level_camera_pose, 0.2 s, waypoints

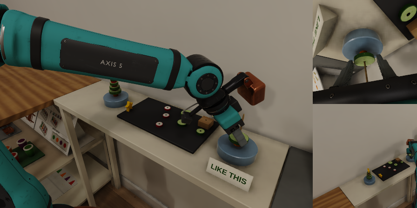R 211 358 453, 54 83 11, -21 0 98, 55. Camera 429, -1 49 87, 100 3 0
R553590363554583511479500598055

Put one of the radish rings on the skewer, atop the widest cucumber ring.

R539586366553584515472500596041
